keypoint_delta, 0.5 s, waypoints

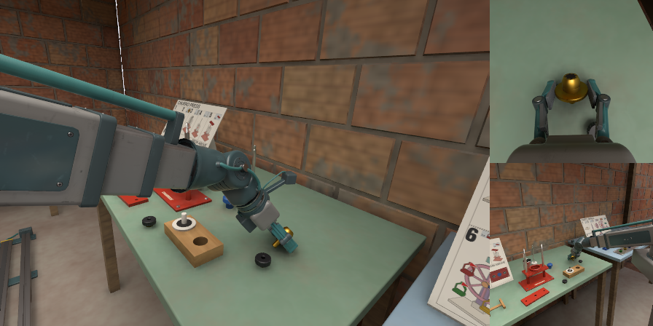R 105 330 485, 57 78 26, 42 0 -91, 54. Base. Camera 353, 2 30 95, 100 -5 0

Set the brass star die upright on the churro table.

R507467511485524466486508488 B500500500
